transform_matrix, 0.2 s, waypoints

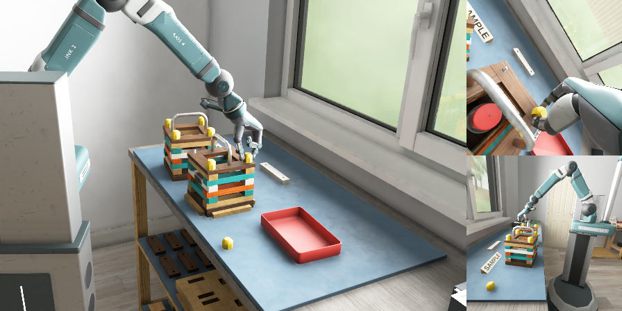R 219 -532 176, -20 1 -98, 51 -85 -11, 11, tips 17 27 124, 16 64 124, 7 43 68. Base. Camera -1079 -396 714, 92 -7 -38, -6 -100 3
matrix: 0.838 0.508 -0.197 0.219 0.519 -0.855 0.006 -0.532 -0.166 -0.108 -0.980 0.176; gripper: 0.011; thumb: 0.017 0.027 0.124; index: 0.016 0.064 0.124; middle: 0.007 0.043 0.068
base: 0.000 0.000 0.000

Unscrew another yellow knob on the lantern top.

matrix: 0.781 0.576 -0.241 0.220 0.586 -0.810 -0.036 -0.533 -0.215 -0.113 -0.970 0.176; gripper: 0.013; thumb: 0.014 0.025 0.124; index: 0.017 0.066 0.124; middle: 0.007 0.043 0.070
